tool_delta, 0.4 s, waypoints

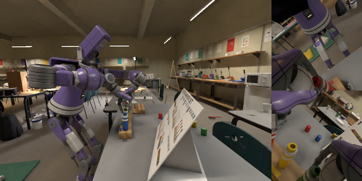R -66 238 730, 0 100 0, 97 0 26, 14, tips 19 26 124, 22 66 126, 7 45 63, -10 44 55. L -74 240 892, -1 100 -1, 100 1 1, 14, tips 19 -26 124, 15 -66 126, 6 -45 63, -10 -44 55. Base. Camera 1181, 0 15 99, 100 1 0

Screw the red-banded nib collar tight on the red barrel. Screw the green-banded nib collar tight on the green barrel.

R501500500500500501506t499495500i498505500m500500500r500500500 L500500500500500501506t499505500i500495500m500500500r500500500 B500500500
